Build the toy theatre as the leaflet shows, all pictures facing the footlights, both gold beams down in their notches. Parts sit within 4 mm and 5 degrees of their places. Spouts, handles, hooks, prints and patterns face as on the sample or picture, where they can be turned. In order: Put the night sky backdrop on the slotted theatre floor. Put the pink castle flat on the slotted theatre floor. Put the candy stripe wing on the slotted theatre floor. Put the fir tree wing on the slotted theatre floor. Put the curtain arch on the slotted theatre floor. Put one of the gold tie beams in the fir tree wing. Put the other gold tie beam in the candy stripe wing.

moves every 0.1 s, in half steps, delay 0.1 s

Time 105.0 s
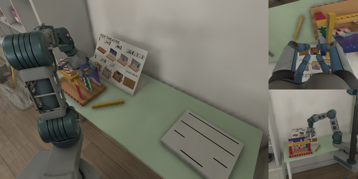C546 R432645422523594526504472596034t500473657i527500657m500527657r473500657e427560341

R557576470500530500500
R548584475498528502500
R542590477498528502500
R534592476496526500500
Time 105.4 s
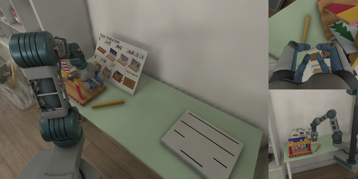C546 R444662416528594520525472593034t500473657i527500657m500527657r473500657e430560343

R527592475494526501500
R521586476494524503500
R518574480496522502500
R514552484496516500500
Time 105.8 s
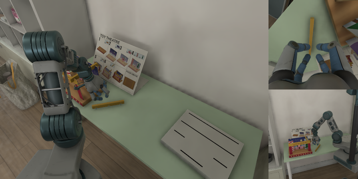C546 R450681411530595511543476587034t500473657i527500657m500527657r473500657e430565354

R507532491496508500500
R504514496
hold
hold
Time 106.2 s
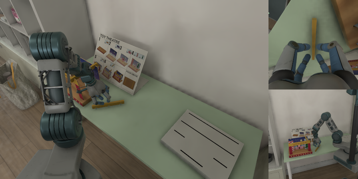C546 R452687409530595507548478585034t500473657i527500657m500527657r473500657e430569360

hold
R504508502
R508516503500502500500
R513524507
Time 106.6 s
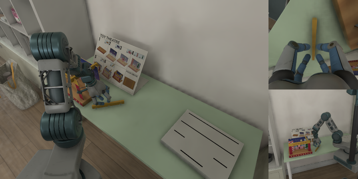C546 R452688409530595507548478585034t500473657i527500657m500527657r473500657e431569361

R515528506502502500500
R512532503
R506532501
R502528502500500500500
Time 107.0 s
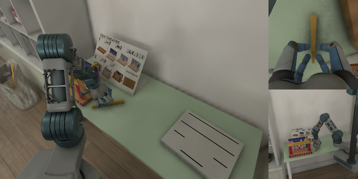C546 R455695410531595508549478584034t500473657i527500657m500527657r473500657e432572365

R502522500
R502512500
hold
hold
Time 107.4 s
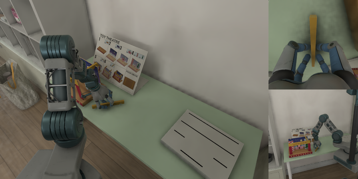C546 R455698410531595508549478584034t500474657i527500657m500527657r473500657e432575369

R500502500t500504500i496500500m500496500r505500500
hold
R500504500m500496500r505500500
Rt500504500i496500500m500496500r505500500
Ri497500501m500496500r505500500
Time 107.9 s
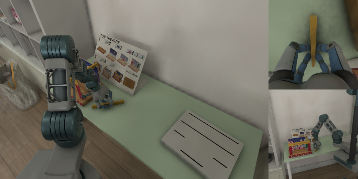C546 R455699410531595507549478584026t500478657i523500657m500523657r478500657e432575369

Rt500503501i497500501m500495500r505500500
Rt500500499i499500499m500497498r503500498
Rt500503498i494500497m500493496r508500496
R502500500t500506496i490500494m500489494r512500493
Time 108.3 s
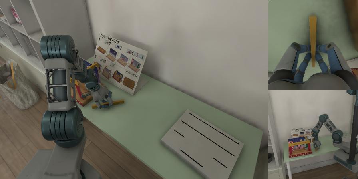C546 R455698410530595508549478584022t500480657i521500658m500521658r480500658e432575369

R500486500m500489495
R500468500t500504498i493500496m500492496r509500495
R496440496502498500500t500503499i495500498m500494497r507500497
R489416495504496500500
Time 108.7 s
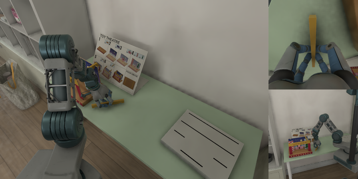C546 R455696410530595507549478584020t500481656i519500656m500520657r482500657e432574367

R479400490508492501500m500493497
R468398487512488501500t500504499i493500497m500492497r509500496
R458400486514486500500t500505498i491500496m500490496r510500495
R448402486514484500500r511500495
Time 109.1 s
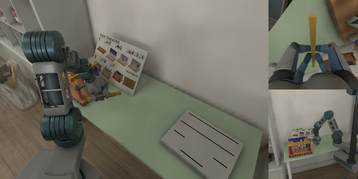C546 R451676408529594515544472586020t500480656i520500656m500520656r481500657e432563349

R440408486512482501500
R432414489512482501500
R423424494510482501500
R413432497508480499500
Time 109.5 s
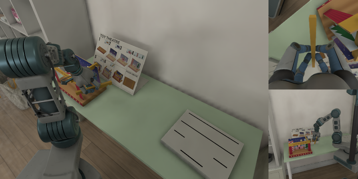C546 R438656406526592529533464587020t500481656i519500656m500520657r482500657e430558328

R405442500506480499500
R402450503504480500500
R400460507502480500500
R397468511500480498500
